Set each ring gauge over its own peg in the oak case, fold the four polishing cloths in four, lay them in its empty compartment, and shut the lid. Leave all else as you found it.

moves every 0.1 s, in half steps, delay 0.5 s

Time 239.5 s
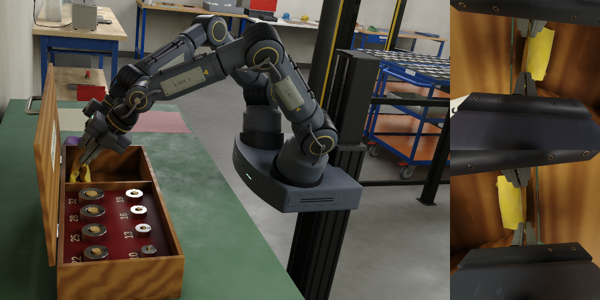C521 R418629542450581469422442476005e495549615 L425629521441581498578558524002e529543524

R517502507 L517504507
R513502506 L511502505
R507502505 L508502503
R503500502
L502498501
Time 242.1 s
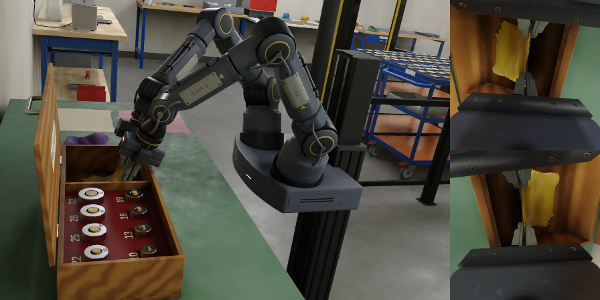C521 R445644550471592475411465473005e499544617 L451644530462592504589535528002e534539523

R505504503503500492500 L505504503501500491500
R505508503503500488500 L506508502503500488500
R505510503505500486500 L506508502505500486500
R505508503505500486500 L505508503505500486500
R505504503502500489510 L503506502502500489510
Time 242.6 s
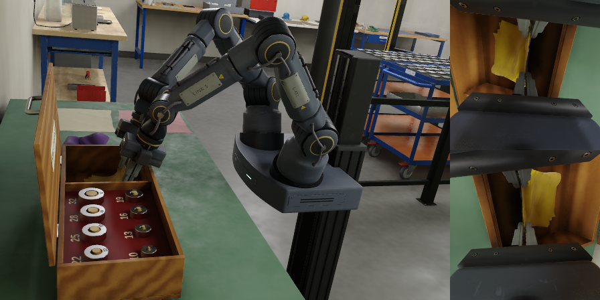C521 R445644550472593475410466473005e498544617 L452644530463593504590534528002e534540523

R505502503502500494506 L503502502502500494508
R503500502
hold
hold
hold
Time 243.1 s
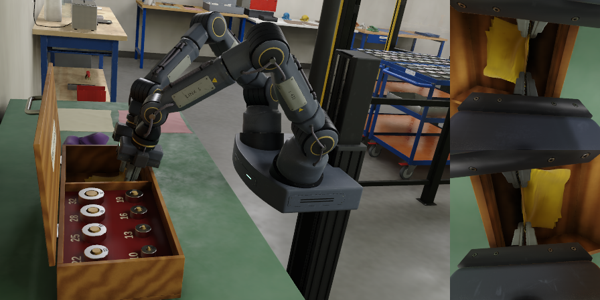C521 R446646550483596479407477472005e494548618 L453647530474596508593522529002e531543522

R502498501500500500510 L502498501499500502511
hold
L501498503500500500500
hold
L502498501
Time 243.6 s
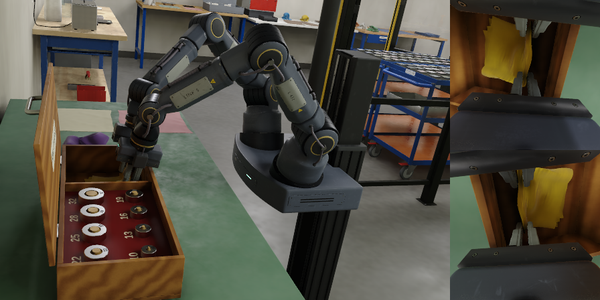C521 R447647550485597480406479471011e493549618 L453647530476597508593521529010e530543521

R503498502499500497500 L504496501501500498500
R507496505502500494500 L508496503502500494500
R508496506504500491500 L509496504502500489500
R511494505503500488500 L510494507505500486500
R512494503503500485500 L511494505505500486500
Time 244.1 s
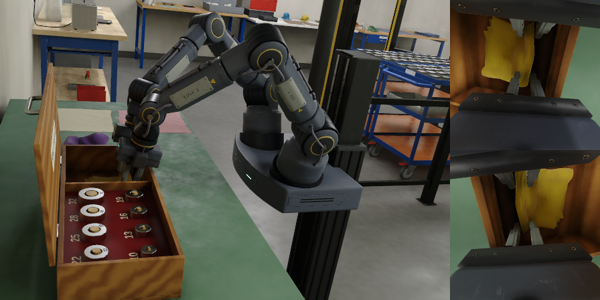C521 R447647550485597480406479471021e493549618 L453647530476597508593521529021e530543521

R512492503503500485500 L511494505505500486500
R508492506503500488500 L509490504502500489500
R509486504503500492500 L509486504501500491500
R506476502 L505474503
R503464502 L503464502
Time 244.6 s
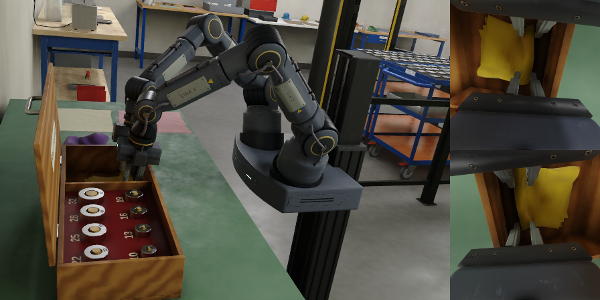C521 R448646551491598482405486471021e491550619 L454646530483598510595513530021e529544521

R501452503 L502454501
R502444501 L502446501
R502444501 L501442503
R501444503 L501444503
R501452503 L501452503
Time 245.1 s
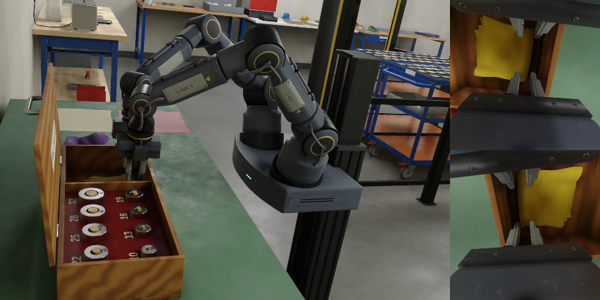C521 R450642551501599485404496471021e490551619 L456642531492599513595504530021e529545521

R502460501 L502460501
R502472501 L502472501
R502484501 L502484501
hold
R502498501 L502498501
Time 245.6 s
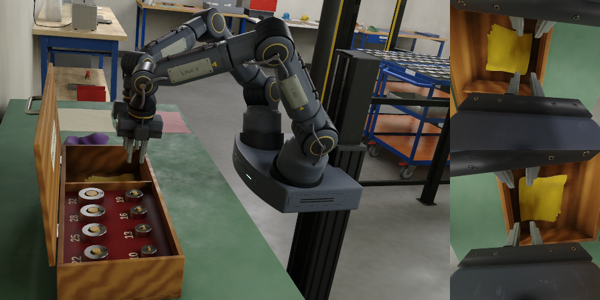C521 R450627552500599484404496471021e493547622 L456627531492599513595504530021e534540523

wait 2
R504498515 L507498505
R506498531501500498503 L512498508500500500503
R508498542503500499500 L515498517503500499500
R510500546503500499506 L515498527503500499505
R510498553502500501500 L517498536
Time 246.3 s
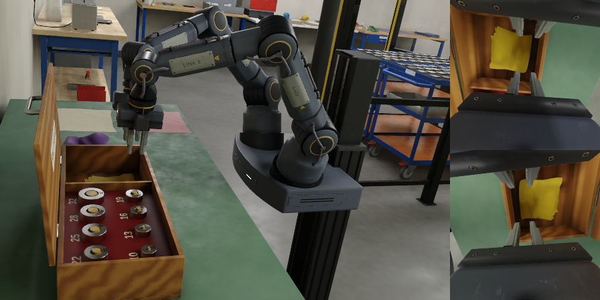C521 R450622551500599484404496471021e494545623 L456623531492599513595504530021e535538523

R511498561503500499507 L518498544502500501508
R515498566504500501500 L518498551
R516498572504500501503 L520498555503500499503
R516498579504500501500 L523498562
R516498583506500499504 L521498565503500499503
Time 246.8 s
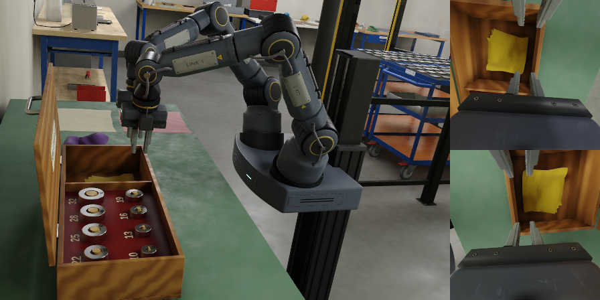C521 R451622558501599486404497471021e495541628 L459623533492599514595503530021e537537524

R518498587506500499500 L520498570503502499500
R517498589504500501503 L521498575504502501503
R517498596504500501500 L522498581504500501500
R514500599506500499503 L518498583503500499504
R512500603506500499500 L516500586504500498500
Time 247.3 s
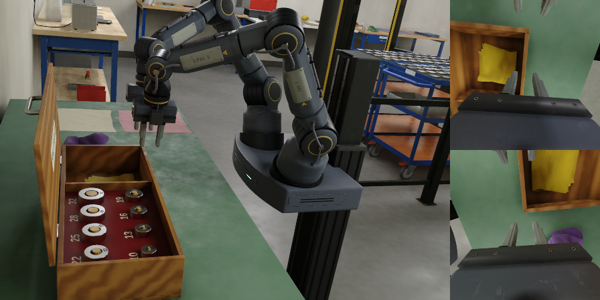C521 R455622578500599489404497471032e500534641 L464623548492598516595503530032e540534527

R509498603506500499503 L515500588
R509498603504500501500 L514498589503500499500
R508500605504500501500 L511498590503500499505
R503498606506500499500 L507498592504500501500
R499498604506500499504 L504500593
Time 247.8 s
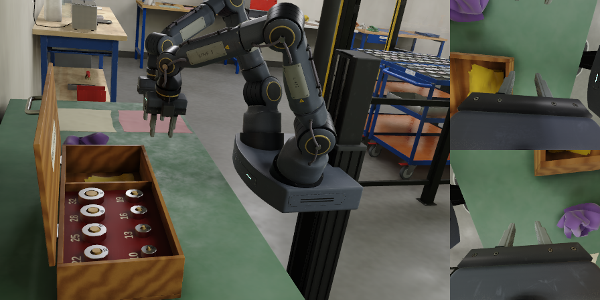C521 R458622601500600493404498471042e507528657 L469622567492598519596502530042e540531533

R495500606 L500500592
R495500606503500499500 L498498591502500501503
R490498603 L495498589
R485496599 L489498587
R481498596502500501500 L484498584
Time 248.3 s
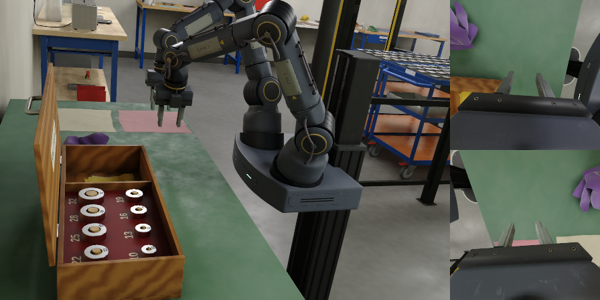C521 R460622632500600497404499471045e517525671 L472622594493597522596500530047e535531543

R476500595 L480500583
R475502590 L477502579
R476504585 L478506575
R477508583 L479508573
R477512579 L481512570
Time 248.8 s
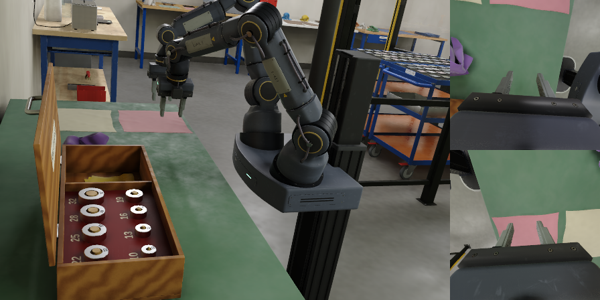C521 R457622658501600499404500471049e523525678 L470622617493597522596500530050e527535557

R480514576502500501500 L483514568
R481516570e465516505 L484516562
R484518566 L485518558
R483518561 L484518555
R486516556 L486518549
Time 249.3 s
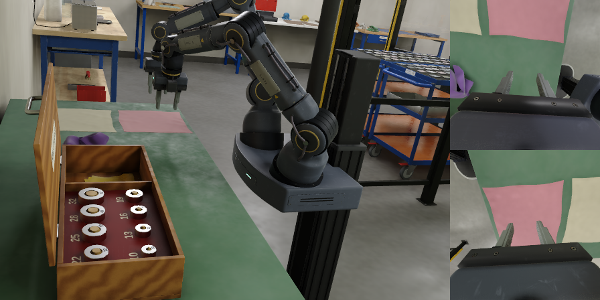C521 R450623684500600499404500471049e518527680 L464624639493597522596500530050e519543574

R487516551 L490516546
R488514545 L492516540
R490512539 L492514533
R493508532 L494510527
R493506524 L494506523
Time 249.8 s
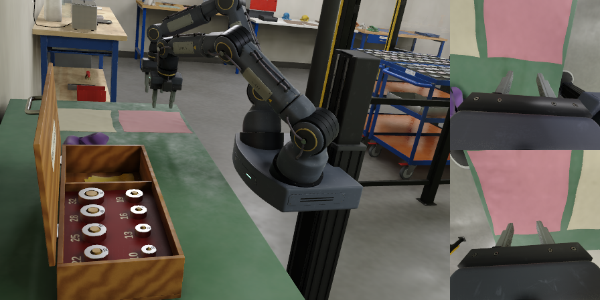C521 R443629705500600499404500471049e509533683 L458629659493597522596500530050e514555589

R498502513 L498502513
hold
hold
hold
R501498498
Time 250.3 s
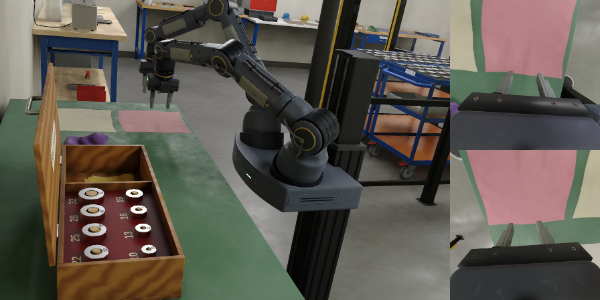C521 R440633718500600500404500471049e503538687 L454633670493597523596500530050e513567600

hold
R502498497 L503498495
R502498494
L503498495
hold
hold
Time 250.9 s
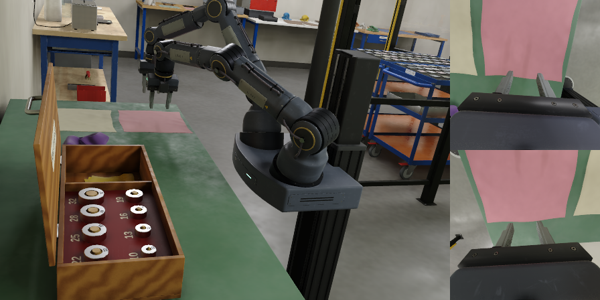C521 R439634720500600500404500471049e502539688 L454634672493597523596500530050e513570602

R503506499 L503508499
R504518501 L504518501
R504530501 L504530501501500498500
R504538501 L503536502
R503542499 L503542502
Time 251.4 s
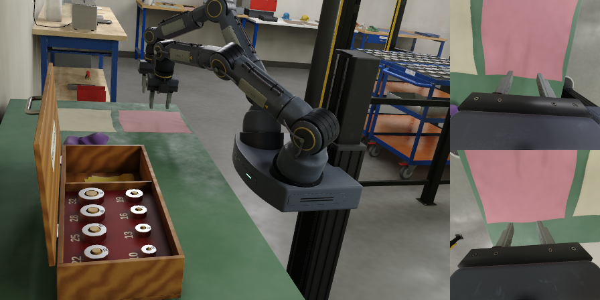C521 R439634719500600500404500471049e502539688 L454634671493597523596500530050e513569601

R504546501 L504546501502502501500
R503544502 L504544501
R503540499 L504538501
R503530499 L503532499
R503524499 L501524498
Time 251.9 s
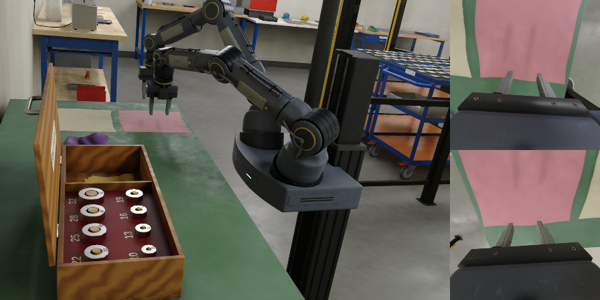C521 R439642720500600500404500471049e500541689 L454641672494597523596499530050e512571602

R503516499 L502516497
R503510499 L504510498
R503508499 L503508499
R501506498 L503506499
R501504498 L501504498
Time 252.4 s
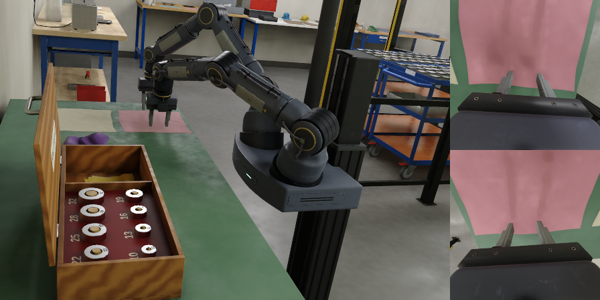C521 R440653720500600500404500471049e495546691 L454652672494597524596499529050e510576602

hold
hold
R501504498500500500497 L503504499500500500497
hold
hold
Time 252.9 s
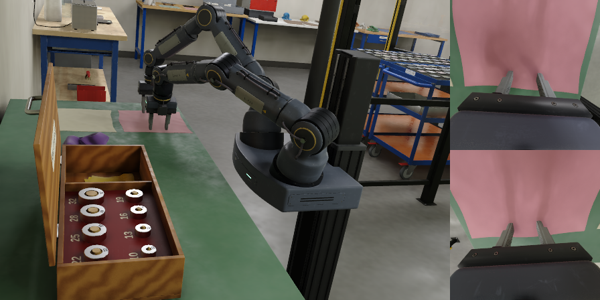C521 R440656720500600500404500471049e494548691 L454655672493597524596500529050e510577602

R504504498500500500497 L502504497498500499508
L504504498498500499497
L504504498500500500500
hold
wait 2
R504504498500500500497 L504504498500500500497
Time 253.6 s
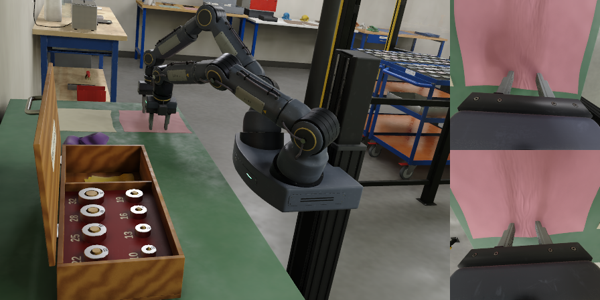C521 R439656720500600500404500471043e494548691 L454655672493597524596500529047e510578603

hold
L504504498498500499497
hold
hold
R504502498498500499497
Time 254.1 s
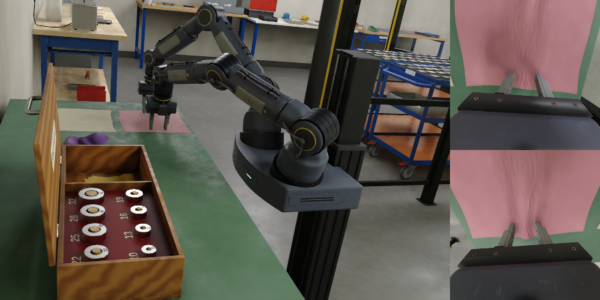C521 R439656720500600500404500471043e494548691 L454655672493597524596500529041e510577603

hold
R501504498
hold
R504504498500500500497 L503504499501500498497
hold
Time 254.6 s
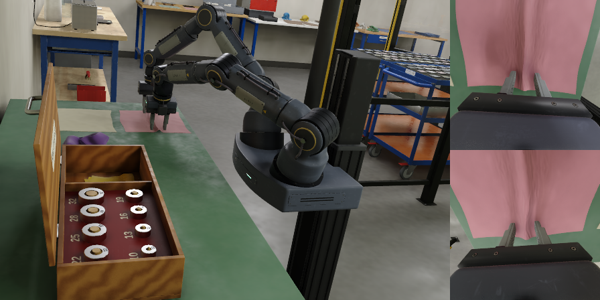C521 R440656720500600500404500471037e494548691 L454655672493597523596500529039e510577603

R503504499500500500497 L504504498500500500500
hold
L504504498500500500497
hold
hold
hold
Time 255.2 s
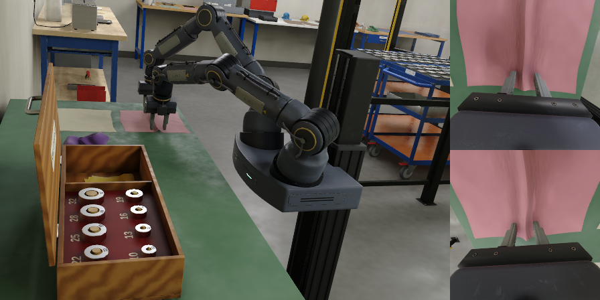C521 R440656720500600500404500471034e494548691 L454655672493597524596499529038e510578603

R504504498500500500497 L504504498498500499497
hold
L503504499500500500497
R501504498500500500497
hold
hold
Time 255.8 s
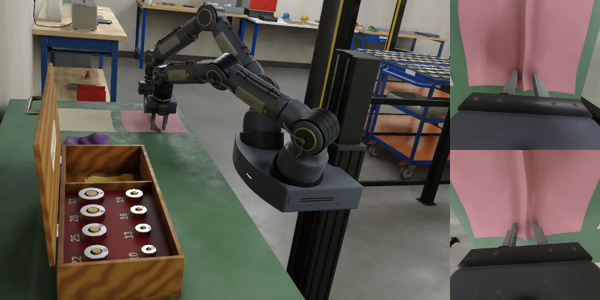C521 R440656720500600500404500471032e494548691 L454655672493597524596500529033e510577602

R503504499500500500497 L506504499500500500497
hold
L504504498500500500497
hold
hold
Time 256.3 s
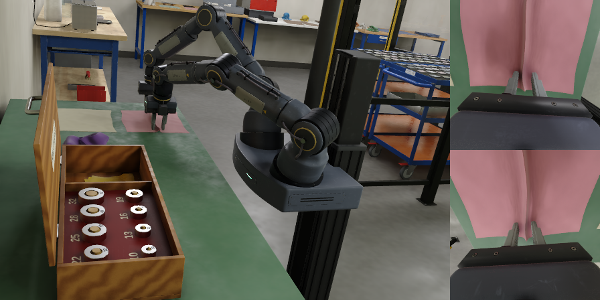C521 R440656720500600500404500471026e494548691 L454655672493597524596500529027e510578603

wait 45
R504504498500500500497 L504504498498502499497
hold
hold
hold
L504504498500500500497
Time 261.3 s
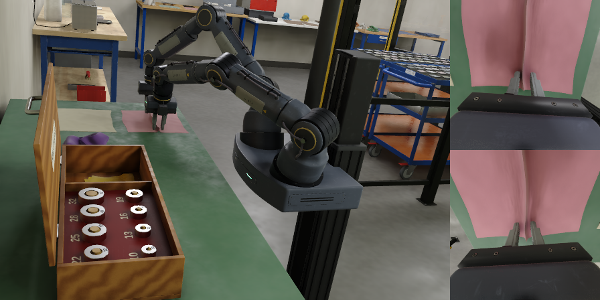C521 R439656720500600500404500471023e494548691 L454655672492597524596500530021e510577602

R503504499498500499497
hold
hold
hold
hold
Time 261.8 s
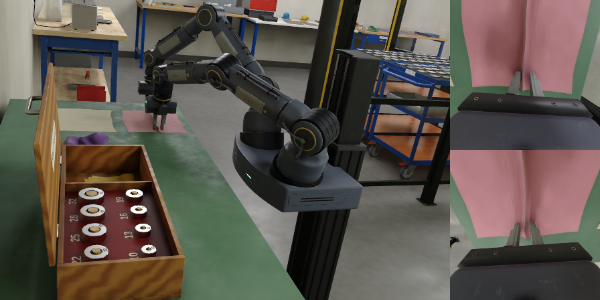C521 R440656720500600501404500471020e494548691 L454655672493597524596500529016e510577603

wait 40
R504504498500500500497 L504504498501500498497
hold
hold
hold
hold
R501504498500500500497 L504504498498500499497
hold
